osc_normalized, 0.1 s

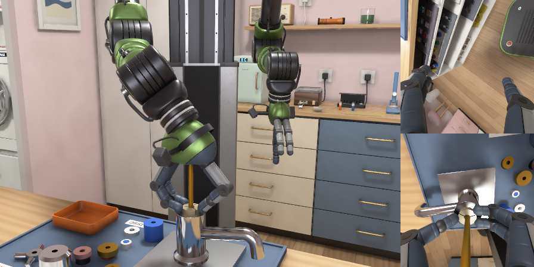R 665 5 103, 1 3 -100, -39 -92 -3, 23, tips 0 -22 128, 12 18 130, -12 19 130. L 254 220 84, 44 0 -90, -90 0 -44, 126, tips 0 75 145, 12 -74 147, -12 -74 147. Base. Camera 1268 41 375, -97 -3 -22, -3 100 0

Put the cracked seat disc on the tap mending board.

[0.000, 0.000, 0.015, 0.000, 0.000, 0.000, 0.87, 0.000, 0.000, 0.000, 0.000, 0.000, 0.000, 0.000, 0.000, 0.000, 0.000, 0.000, 0.000, 0.000, 0.000, 0.000, -1.00, 0.000, 0.000, 0.000, 0.000, 0.000, 0.000, 0.000, 0.000, 0.000, 0.000, 0.000, 0.000]
